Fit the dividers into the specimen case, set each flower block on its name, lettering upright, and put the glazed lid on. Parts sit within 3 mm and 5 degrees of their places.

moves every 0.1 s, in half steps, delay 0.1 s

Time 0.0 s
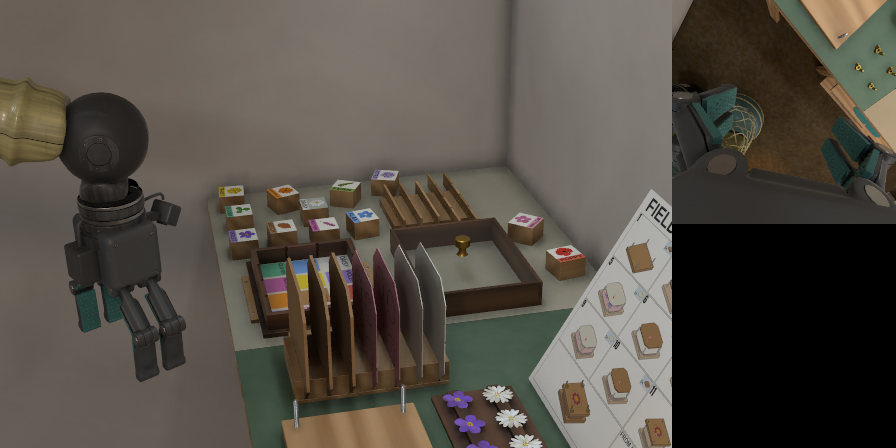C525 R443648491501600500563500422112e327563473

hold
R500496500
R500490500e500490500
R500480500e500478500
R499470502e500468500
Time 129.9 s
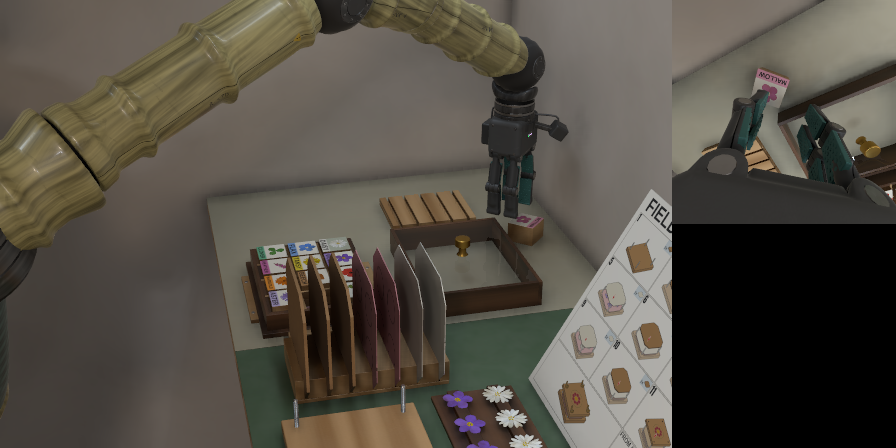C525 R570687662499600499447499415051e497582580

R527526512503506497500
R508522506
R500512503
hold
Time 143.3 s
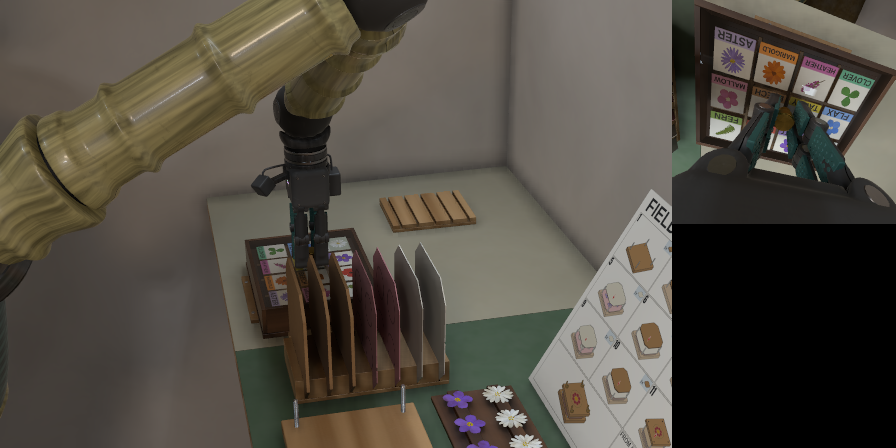C525 R485688622500600500481500598020e510562526

hold
hold
hold
R498488499
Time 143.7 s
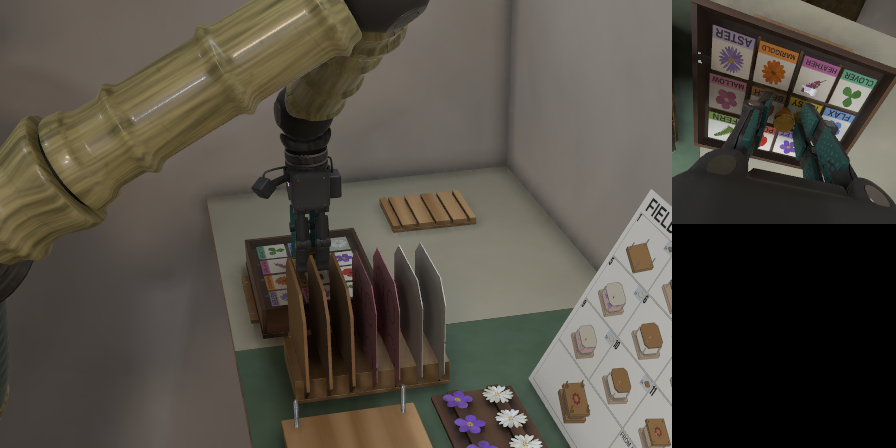C525 R485689622500600500481500598038e510563527

R498472499
R498450499500500500503
R495426496
R487412487500500500517e484468453
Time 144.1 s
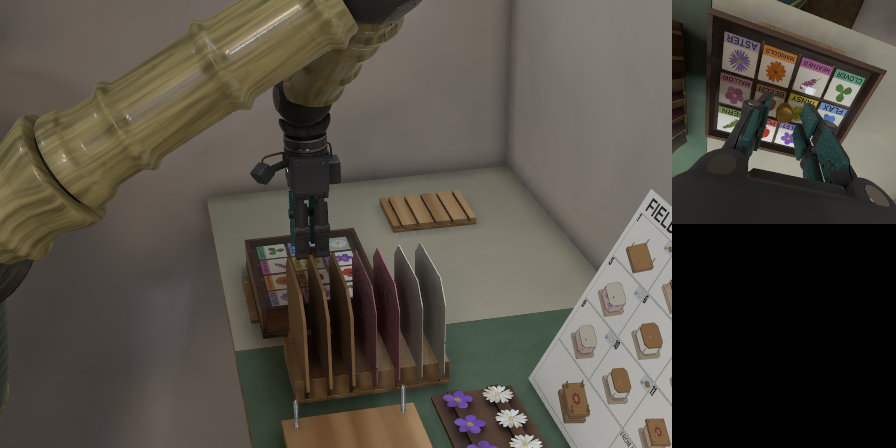C525 R484679621500600500481500598041e508558522

R476410475e483468442
R471420466500500500514e483468442
R471430466e484472448
R478448474499500502505
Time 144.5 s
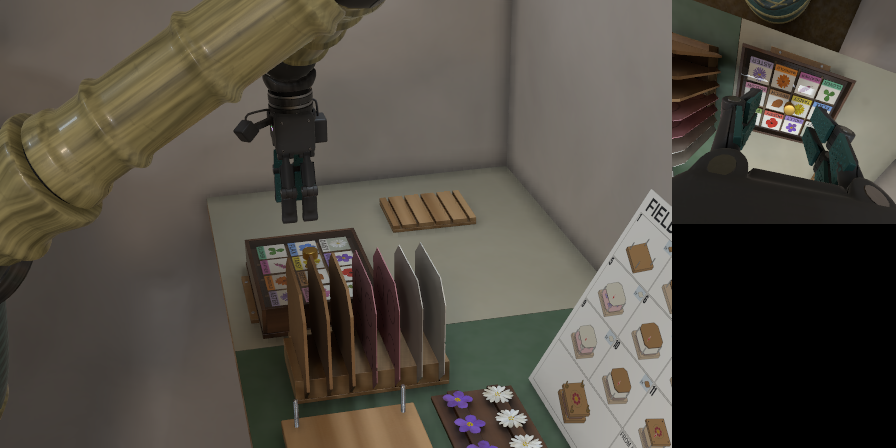C525 R479661615500600501481499598066e504551509

R486468483
R492482491
hold
hold
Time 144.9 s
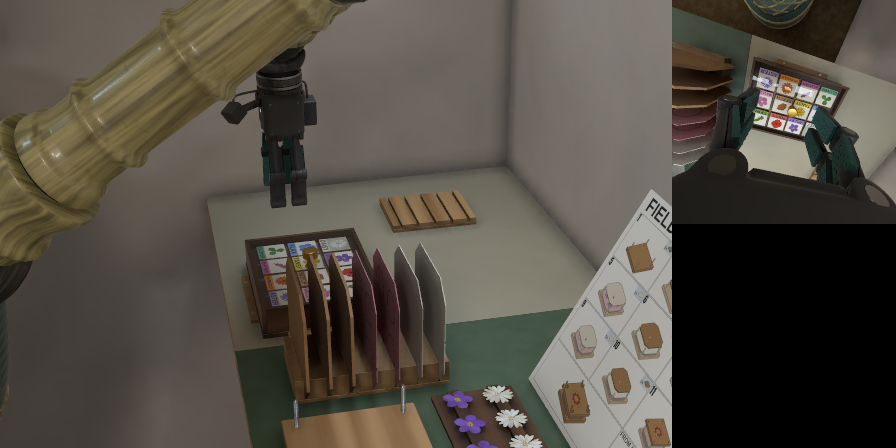C525 R477656612500600500481500598070e503549505

hold
hold
hold
hold
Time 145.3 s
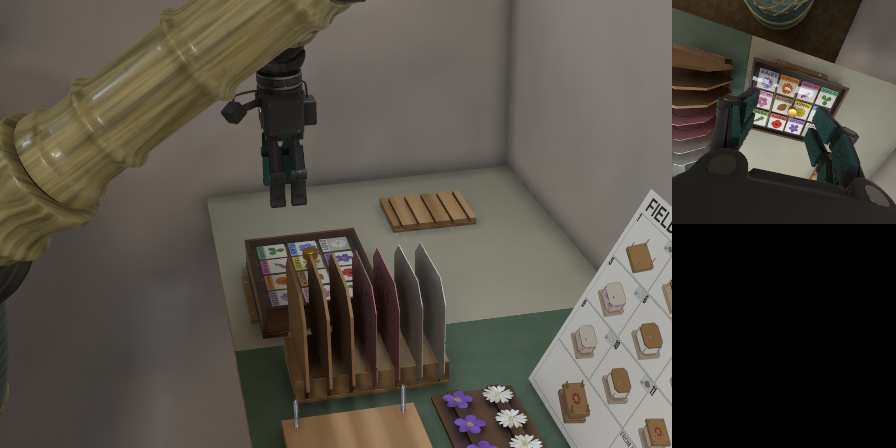C525 R477656612500600500481500598070e503549505

hold
hold
hold
hold
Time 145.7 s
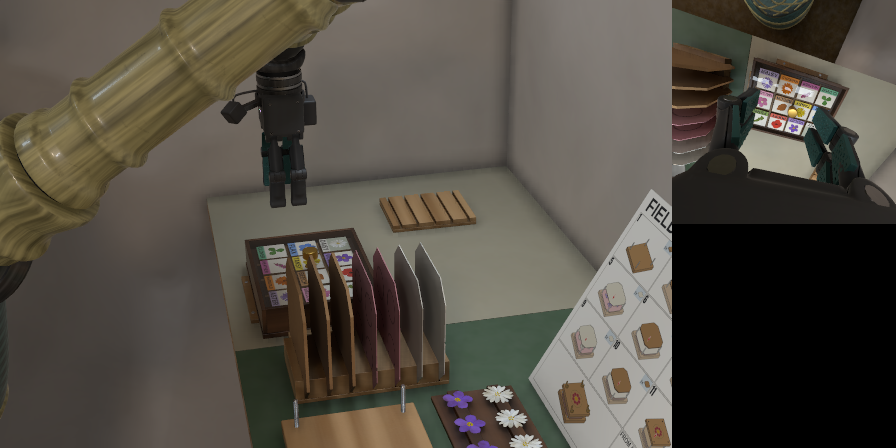C525 R477656612500600500481500598070e503549505

done
